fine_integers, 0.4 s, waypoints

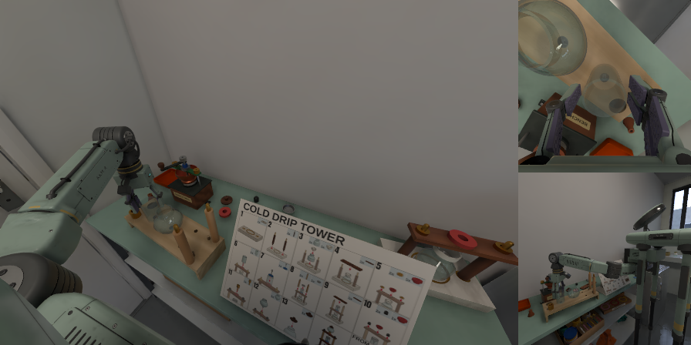R 451 576 907, 0 0 -100, -61 79 0, 68. Base. Camera 235 39 1346, 73 36 -57, 44 -90 0
45147,57626,90664,-10093,29732,10,6787,0,0,0

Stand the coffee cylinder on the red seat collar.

45140,57634,90685,-10088,29733,13,3995,-20,-7,-1
